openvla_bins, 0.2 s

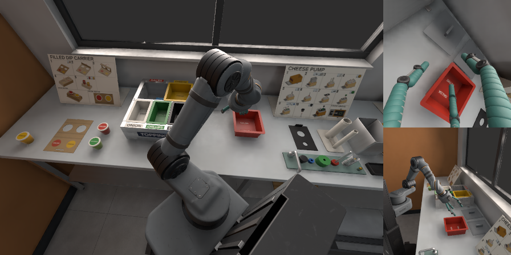R 224 -109 866, 5 6 100, 9 -99 6, 98. Base. Head -42 52. Camera 741, 0 -62 -79

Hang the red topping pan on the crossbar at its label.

161 145 124 133 128 127 195 128 128 128 128 128
